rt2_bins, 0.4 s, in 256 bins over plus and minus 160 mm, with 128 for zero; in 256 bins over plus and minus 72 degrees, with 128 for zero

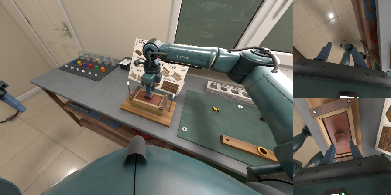R 482 -58 135, 0 0 -100, 87 -50 0, 42. L 328 429 218, -1 -1 -100, 42 -91 0, 60. Base. Camera 109 -6 479, 69 -6 -72, -8 -100 0

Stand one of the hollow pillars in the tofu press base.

0 112 63 162 128 128 106 176 128 128 128 128 128 128 117 128 128 128
